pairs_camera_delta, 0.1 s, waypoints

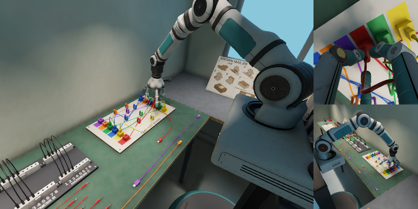R -13 -43 1055, -7 84 54, -50 43 -75, 89, tips 0 -16 147, 22 -7 147, 68 93 131, -15 22 147, -110 -36 130. Base. Camera 1367, 7 -84 -54

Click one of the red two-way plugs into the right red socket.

position x=+0 y=+0 z=+0 grip=-10 thumb thumb_x=+0 thumb_y=+6 thumb_z=+0 index index_x=-9 index_y=+3 index_z=+0 middle middle_x=+1 middle_y=+2 middle_z=-2 ring ring_x=+5 ring_y=-8 ring_z=+0 little little_x=-1 little_y=+0 little_z=-1 | base forward=+0 left=+0 turn_left=+0.0
